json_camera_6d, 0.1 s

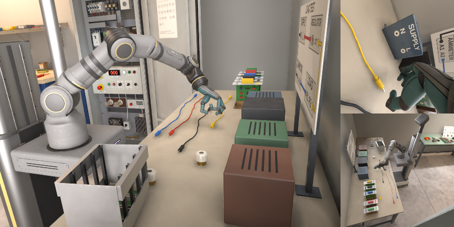R 157 7 993, -10 99 -9, 91 6 -41, 16, tips 14 19 90, 14 60 91, 5 36 62. Base. Camera 372, -7 -95 -31
{"arm": {"position": [0.157, 0.007, 0.993], "rotation": [0.399, 0.120, 0.909, 0.911, 0.061, -0.408], "gripper": 0.016, "thumb": [0.014, 0.019, 0.090], "index": [0.014, 0.060, 0.091], "middle": [0.005, 0.036, 0.062]}, "base": [0.000, 0.000, 0.000]}

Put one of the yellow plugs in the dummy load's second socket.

{"arm": {"position": [0.163, 0.041, 1.008], "rotation": [0.366, 0.115, 0.924, 0.926, 0.050, -0.373], "gripper": 0.016, "thumb": [0.013, 0.019, 0.090], "index": [0.014, 0.060, 0.092], "middle": [0.005, 0.036, 0.063]}, "base": [0.000, 0.000, 0.000]}
